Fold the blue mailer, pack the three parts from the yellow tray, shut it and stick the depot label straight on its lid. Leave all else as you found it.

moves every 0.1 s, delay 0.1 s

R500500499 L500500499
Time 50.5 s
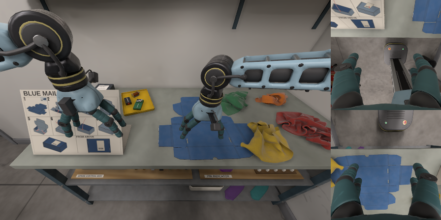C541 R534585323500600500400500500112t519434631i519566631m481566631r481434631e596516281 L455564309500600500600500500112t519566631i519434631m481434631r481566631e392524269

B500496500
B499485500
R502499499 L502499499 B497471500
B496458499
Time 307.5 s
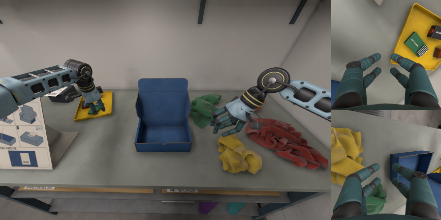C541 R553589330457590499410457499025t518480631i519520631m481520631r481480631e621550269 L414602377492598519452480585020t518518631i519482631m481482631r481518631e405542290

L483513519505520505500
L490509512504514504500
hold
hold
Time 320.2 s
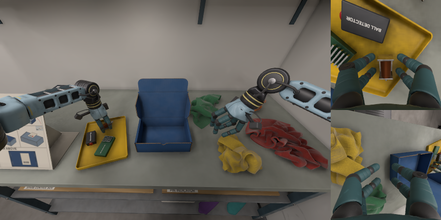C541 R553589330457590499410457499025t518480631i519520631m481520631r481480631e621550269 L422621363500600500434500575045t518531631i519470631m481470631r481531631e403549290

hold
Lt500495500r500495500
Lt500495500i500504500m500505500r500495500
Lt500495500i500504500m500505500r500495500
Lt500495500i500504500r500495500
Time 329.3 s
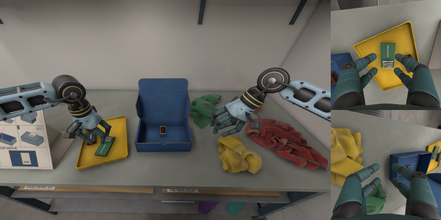C541 R553589330457590499410457499025t518480631i519520631m481520631r481480631e621551269 L434603328501600500401501512038t518527631i519473631m481473631r481527631e386539269

hold
hold
hold
L500500499
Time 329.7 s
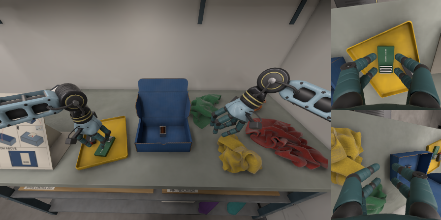C541 R553589330457590499410457499025t518480631i519520631m481520631r481480631e621550269 L433607328500600500401500512038t518527631i519473631m481473631r481527631e385540269

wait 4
L501499499
hold
hold
hold
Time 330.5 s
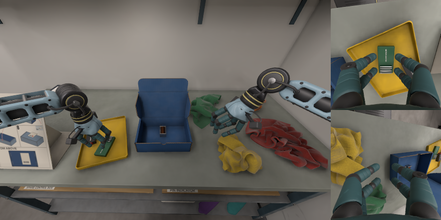C541 R553589330457590499410457499025t518480631i519520631m481520631r481480631e621550269 L433607328500600500401500512038t518527631i519473631m481473631r481527631e386540269

hold
L500504499t500512500i500489500m500488500r500512500
L499508499t500513500i500487500m500487500r500513500
L499513499i500489500m500489500
L499517499
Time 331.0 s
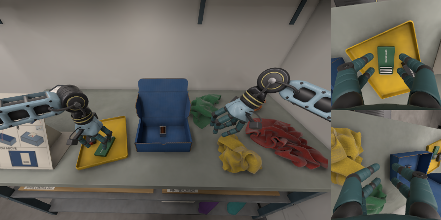C541 R553589330457590499410457499025t518480631i519520631m481520631r481480631e621550269 L433609328500600500401500512060t518538631i519462631m481462631r481537631e386540269

L500520499
L500522499
L500521499
L500518499
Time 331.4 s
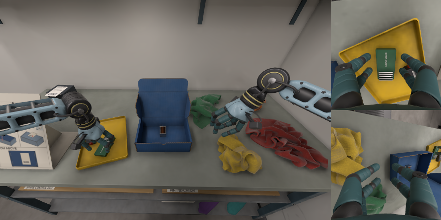C541 R553589330457590499410457499025t518480631i519520631m481520631r481480631e621550269 L433616328500600500401500512063t518540631i519461631m481460631r481540631e386542271

L500514499
L500510499
hold
hold
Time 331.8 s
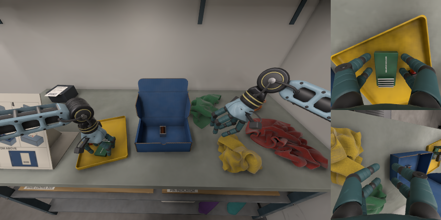C541 R553589330457590499410457499025t518480631i519520631m481520631r481480631e621550269 L433620328500600500401500512063t518540631i519461631m481460631r481540631e386544271

hold
L500500499
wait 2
Lt500495500i500505500m500505500r500495500
hold
Lt500495500i500505500m500505500r500495500
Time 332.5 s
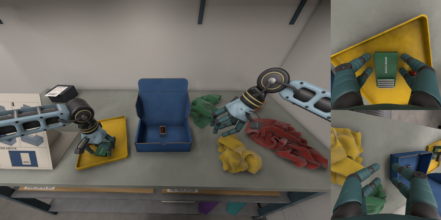C541 R553589330457590499410457499025t518480631i519520631m481520631r481480631e621550269 L433621328500600500401500512059t518537631i519462631m481462631r481538631e386544271

Lt500495500i500505500m500505500r500495500
Lt500495500i500505500m500505500r500495500
Lt500495500i500505500m500505500r500495500
Lt500499500i500501500m500501500r500499500
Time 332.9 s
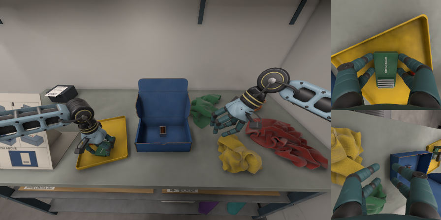C541 R553589330457590499410457499025t518480631i519520631m481520631r481480631e621550269 L433621328500600500401500512048t518531631i519467631m481468631r481532631e386544271

Lt500494498i500510498m500510498r500490498
Lt500487497i500520496m500520496r500481496
Lt500483495i500527492m500527492r500474492
L500496499r500475493
L500489499t500484496
L500474499
L501454499500499500500e499486494
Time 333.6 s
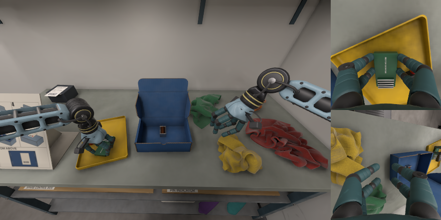C541 R553589330457590499410457499025t518480631i519520631m481520631r481480631e621550269 L433619328500600500401500512046t518530630i519468631m481469631r481531631e386543271

L511443499500497500500e503480498
L527444498500495500500e511477508
L545456498500494500500e521476520
L559472499500494500500e530477530
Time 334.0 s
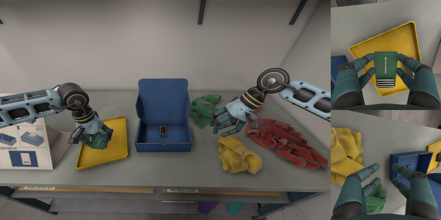C541 R553589330457590499410457499025t518480631i519520631m481520631r481480631e621551269 L438602328500600500400500508046t518530630i519468631m481469631r481531631e388536272

L568485501500494500500e538479536
L572494501500494500500e544483539
L573498502500495499500e549487538
L573500503500496499500e553490536
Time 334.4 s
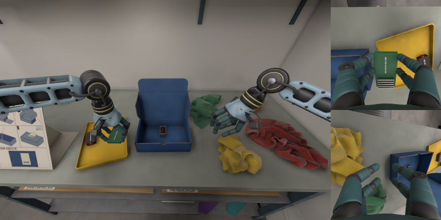C541 R553590330457590499410457499025t518480631i519520631m481520631r481480631e621550269 L459597329499600500400499501046t518530630i519468631m481469631r481531631e402530284

L573502505
L573503508
L573504511
L572505514
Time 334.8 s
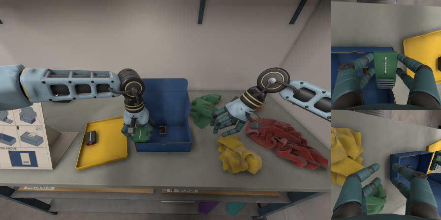C541 R553589330457590499410457499025t518480631i519520631m481520631r481480631e621550269 L483597331499600499400499499046t518530630i519468631m481469631r481531631e421528295

L566506515
L555506515
L542505512
L529503509
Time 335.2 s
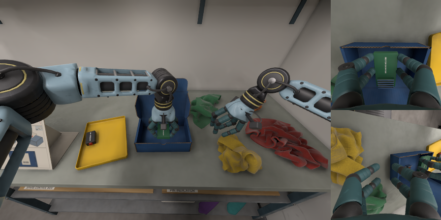C541 R553589330457590499410457499025t518480631i519520631m481520631r481480631e621550269 L504599336499600499400499499046t518530630i519468631m481469631r481531631e440532300

L518501505
L509501502
hold
hold
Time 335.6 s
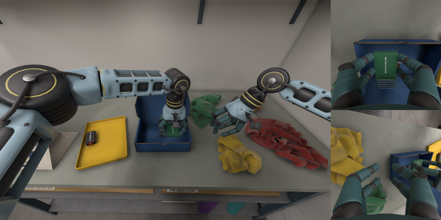C541 R553589330457590499410457499025t518480631i519520631m481520631r481480631e621550269 L511600338500600499400500499046t518530630i519468631m481469631r481531631e445533300

hold
hold
hold
L498498500
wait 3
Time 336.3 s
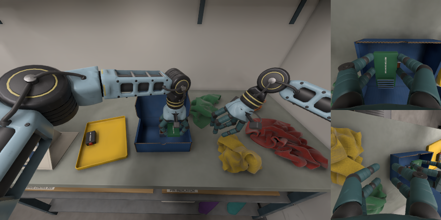C541 R553589330457590499410457499025t518480631i519520631m481520631r481480631e621550269 L511600338500600500400500499046t518530630i519468631m481469631r481531631e445533300

L499510500
L499521500
L499532500
L499537500
L499537499
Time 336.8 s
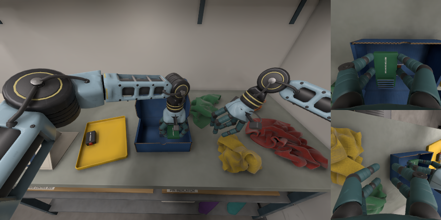C541 R553589330457590499410457499025t518480631i519520631m481520631r481480631e621550269 L510607339500600500400500499046t518530630i519468631m481469631r481531631e445537302

L499534498
L499527498
L499519498
L499511499
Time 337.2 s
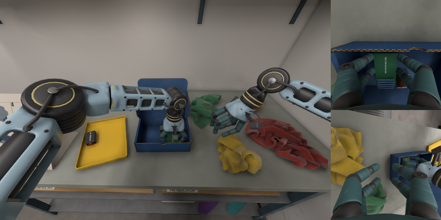C541 R553589330457590499410457499025t518480631i519520631m481520631r481480631e621550269 L511618339500600500400500499046t518530630i519468631m481469631r481531631e446542303

L498506499
hold
hold
hold
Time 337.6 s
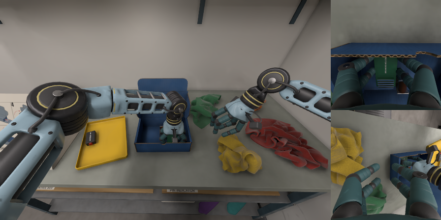C541 R553589330457590499410457499025t518480631i519520631m481520631r481480631e621550269 L510621339500600500400500499046t518530630i519468631m481469631r481531631e446543303

Lt500489498i500520495m500519495r500481496
Lt500496500i500507499m500507499r500494499
Lt500501500i500499500m500499500r500501500
Lt500503500i500497500m500497500r500503500
Lt500505500i500495500m500495500r500505500
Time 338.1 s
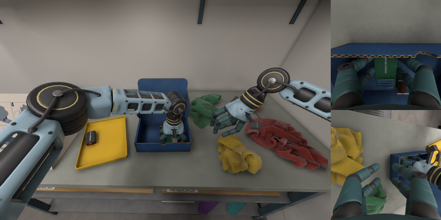C541 R553589330457590499410457499025t518480631i519520631m481520631r481480631e621550269 L510621339500600500400500499050t518533631i519466631m481467631r481533631e446543303

Lt500506500i500495500m500495500r500505500
L499500499t500504500
Li500498500m500498500
L499499499
L500492499
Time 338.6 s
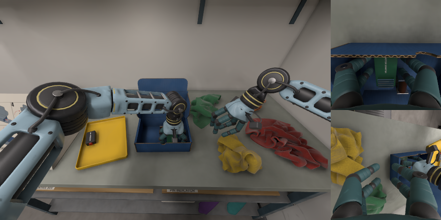C541 R553589330457590499410457499025t518480631i519520631m481520631r481480631e621550269 L510621339500600500400500499060t518538631i519462631m481462631r481538631e446543303

L500481499
L501461498
L500444496
L491439494
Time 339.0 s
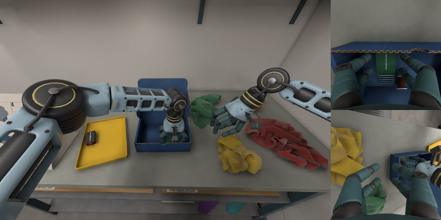C541 R553589330457590499410457499025t518480631i519520631m481520631r481480631e621550269 L511613339500600500400500499060t518538631i519462631m481462631r481538631e445538302

L477447493
L456464494
L439480496
L427492497
